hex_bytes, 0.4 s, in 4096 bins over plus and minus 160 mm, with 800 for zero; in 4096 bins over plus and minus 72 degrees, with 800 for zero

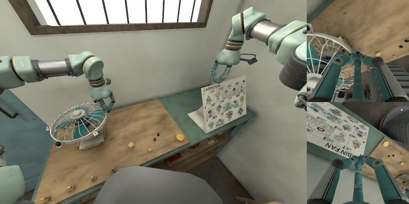R 343 258 489, 0 100 0, -92 0 -38, 0, tips 0 -6 146, 7 5 147, -6 5 147. L -248 383 401, 0 100 0, 92 0 40, 0, tips 0 6 147, 8 -5 147, -6 -4 147. Base. Camera 592, 0 64 77, 100 0 0

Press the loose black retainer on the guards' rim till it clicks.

8008027FB800800800FFF8008008008008008008008008008157C47527F47FE7A9DB38008318248327E88267D17DC82F800800800
